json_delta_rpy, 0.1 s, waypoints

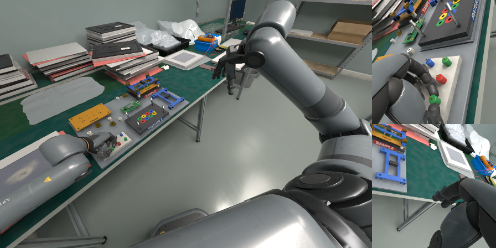R 505 -291 264, 0 0 -100, 100 0 0, 96, tips 17 -13 122, 29 106 123, 6 107 125, -18 107 121. L 498 218 22, 3 0 -100, -97 26 -3, 2, tips 17 -31 108, 25 -57 110, 6 -44 75, -13 -40 66. Base. Camera 125 -23 526, 63 -19 -75, -29 -96 0

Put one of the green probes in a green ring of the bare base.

{"right": {"position": {"x": -0.2, "y": -0.2, "z": 0.0}}, "left": {"position": {"x": 0.6, "y": -0.2, "z": -1.2}, "rotation": {"roll": -0.3, "pitch": 0.0, "yaw": 0.8}, "grip": 0.00, "thumb": {"thumb_x": 1.0, "thumb_y": -5.0, "thumb_z": -3.0}, "index": {"index_x": 0.0, "index_y": 5.0, "index_z": -4.0}, "middle": {"middle_x": 0.0, "middle_y": 0.0, "middle_z": -3.0}, "ring": {"ring_x": 0.0, "ring_y": 0.0, "ring_z": -3.0}}}
